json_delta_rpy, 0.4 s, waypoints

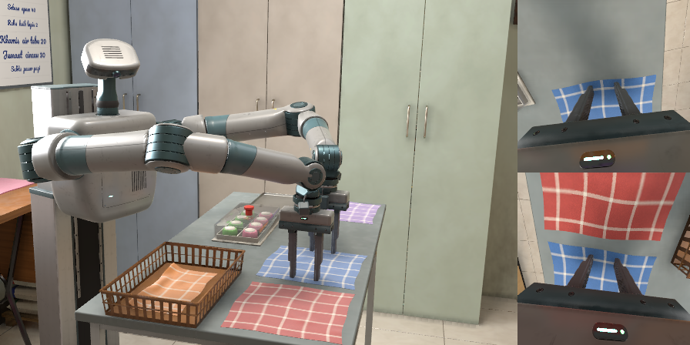R 700 58 14, 0 1 -100, -96 -29 0, 50. L 643 257 15, 1 -2 -100, 96 28 0, 50. Base. Camera 1389 -1148 569, -56 80 -21, 82 57 2

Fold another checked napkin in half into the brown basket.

{"right": {"position": {"x": 0.0, "y": 0.1, "z": -2.5}, "grip": 0.36}, "left": {"position": {"x": -0.2, "y": -0.1, "z": -2.2}, "grip": 0.36}, "base": {"forward": 0.2, "left": -0.1, "turn_left": 0.0}}
